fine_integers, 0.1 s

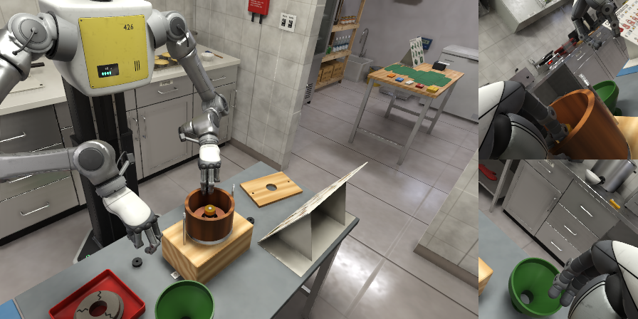R 619 -243 264, 0 0 -100, 98 18 0, 37, tips 14 24 134, 26 77 135, 7 78 135, -11 44 71. L 540 36 225, 33 -23 -91, -75 52 -41, 4, tips 17 -40 133, 27 -61 136, 6 -60 135, -11 -47 61. Base. Camera 1096 -489 865, -53 64 -56, 72 68 10
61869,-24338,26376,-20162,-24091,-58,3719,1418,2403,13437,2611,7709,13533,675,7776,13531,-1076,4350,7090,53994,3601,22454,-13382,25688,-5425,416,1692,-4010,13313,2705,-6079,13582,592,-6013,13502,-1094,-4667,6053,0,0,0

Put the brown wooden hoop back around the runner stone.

61874,-24330,26376,-20168,-24097,-42,3770,1395,2416,13435,2647,7724,13519,676,7765,13530,-1073,4368,7095,54008,3634,21874,-13371,25655,-5489,0,1793,-7915,11211,1988,-3548,12319,500,-3945,12202,-1092,-4674,6055,-9,-10,-1
